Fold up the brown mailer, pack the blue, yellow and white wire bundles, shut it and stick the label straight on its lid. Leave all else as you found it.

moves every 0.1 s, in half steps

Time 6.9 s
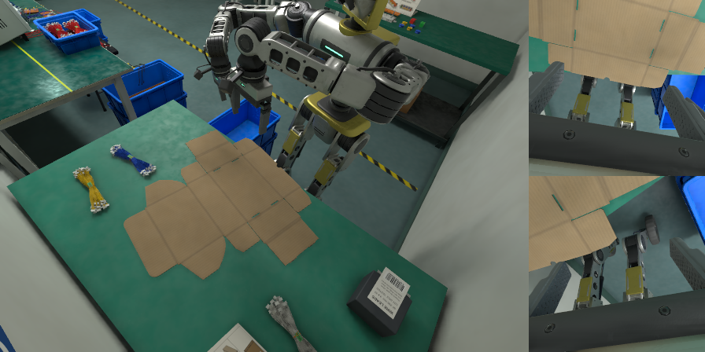C553 R481659452518598489452518586110e474609531 L500617386500600500437499578110e566573359

R522514457507486512500e473490439
R518512465507486512500e477482445
R514510471507488512500e483486451
R509508476505490512500e486482457
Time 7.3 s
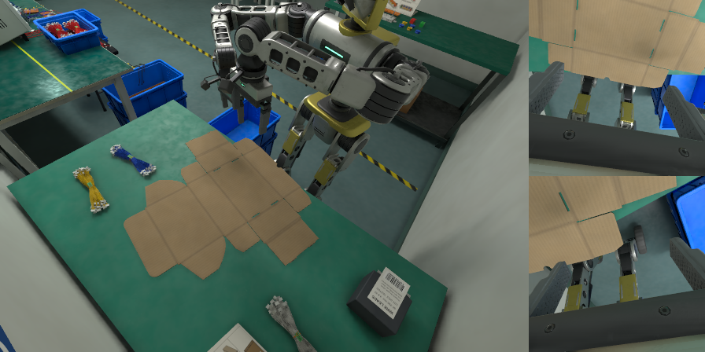C553 R485662444509600496442508581110e469606518 L500617386500600500437499578110e566573359

R505506482505490512500e490484461
R503504486505492512500e492486470
R503504490504496508500e495488476
R500502494502496506500e497490486
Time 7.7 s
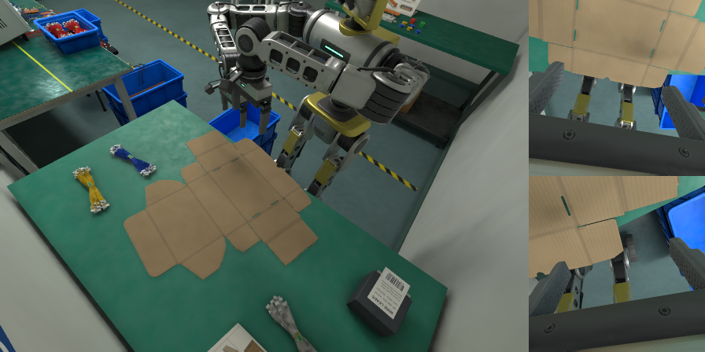C553 R485663441501600500438501578110e467603511 L500617386500600500437499578110e566573359

hold
hold
hold
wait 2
L500502504502498500500
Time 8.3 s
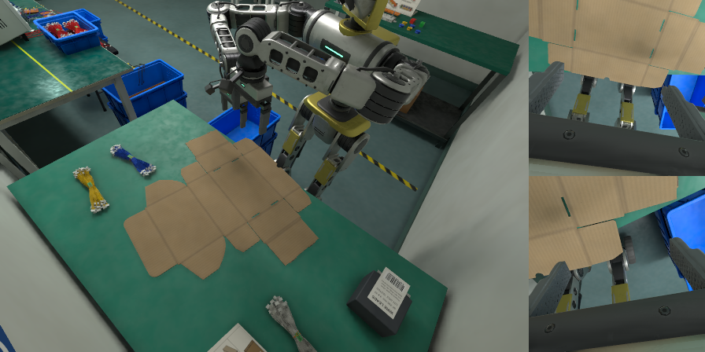C553 R485663441500600500437500578110e467602511 L500617386500600500437499578110e566573359

L499504510506496502500
L497506518514492503500
L495506528520486503500e506504494
L494506538526480505500e508502492
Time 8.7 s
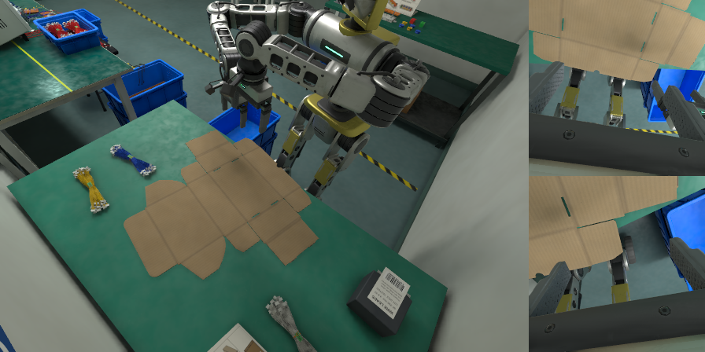C553 R485663441500600500437500578110e467602511 L500618390497599510432491573110e567574358

L494504546532476504500e513508489
L491500554540472502500e511512489
L489494559546466500500e517514485
L489486563552460499500e517518483
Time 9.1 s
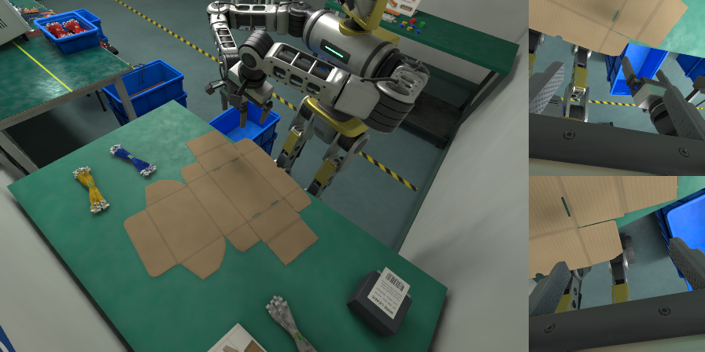C553 R485663441500600500437500578110e467602511 L498618402490592537418471550110e569576355

L487476563556454493500e519518483
L485464561565448487500e519518483
L479452555571444482500e523522481
L474442545575440474500e523526481
